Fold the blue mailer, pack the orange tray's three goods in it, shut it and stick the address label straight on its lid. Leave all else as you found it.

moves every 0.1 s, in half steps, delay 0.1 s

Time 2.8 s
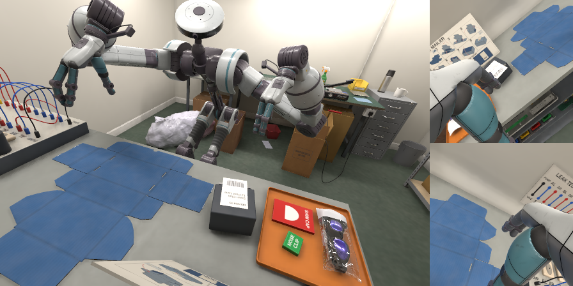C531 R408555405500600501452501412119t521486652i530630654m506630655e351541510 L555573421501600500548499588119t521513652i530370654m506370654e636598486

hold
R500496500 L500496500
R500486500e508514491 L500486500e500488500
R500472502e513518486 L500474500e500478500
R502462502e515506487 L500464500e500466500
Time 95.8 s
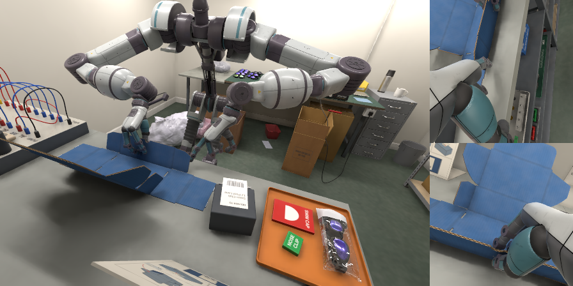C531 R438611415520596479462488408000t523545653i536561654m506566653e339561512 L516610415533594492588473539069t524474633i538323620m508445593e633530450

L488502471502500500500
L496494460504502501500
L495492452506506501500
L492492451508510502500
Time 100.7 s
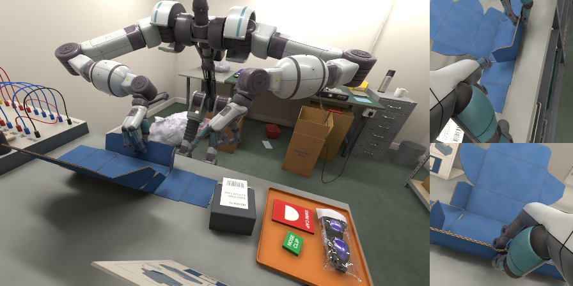C531 R438610415520596480462488408000t523545653i536561654m506567653e336549505 L517594405520598498589483542069t524474633i538323619m508445593e637522454

Ri492486493m501492496
hold
Rt503529488i495484492
Rt506527490i500482492
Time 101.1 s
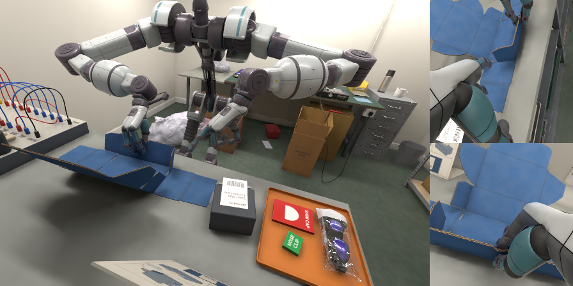C531 R438610415520596480462489408000t520546653i528562654m506567653e336549505 L517594405520598498589483542069t524474633i538323619m508445593e637522454

Rt503513496i499492496m500496498
Rt498501499i492501500m500501500
Rt498500499i493502500
Ri498501500m500501500
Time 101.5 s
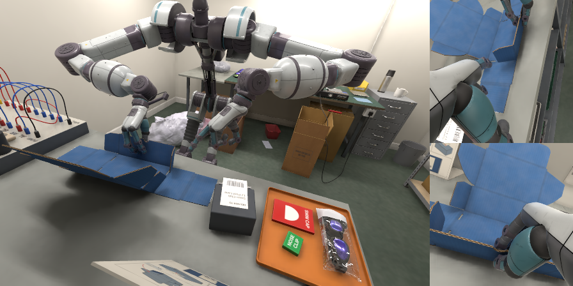C531 R438610415520596480462489408000t520545653i531562654m507567653e336549505 L517594405520598498589483542069t524474633i538323619m508445593e637522454

Rt500501500i499502500m500501500
Rt501500500i499502500m500502500
Rt501496500i499507500m500506500
Rt502492500i500514501m499511501
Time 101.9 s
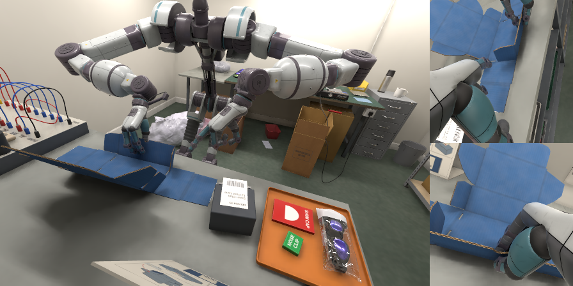C531 R438610415520596480462489408003t519543653i528565654m507569653e336549505 L517594405520598498589483542069t524474633i538323619m508445593e637522454

Rt502489500i501516501m499512501
Rt501489500i501515500m499512501
Ri501509500m500507500
Rt500497500
